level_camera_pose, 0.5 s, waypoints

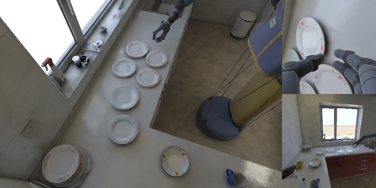R 119 1155 1311, -58 80 -17, 77 60 22, 20, tips 0 -22 177, 15 21 178, -15 20 178. Base. Camera 1253, -2 86 51, 100 2 0
R530789578442580483577560522020t500500500i500500500m500500500 B500500500

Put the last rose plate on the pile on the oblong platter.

R523803576442580484577560522020i500501499
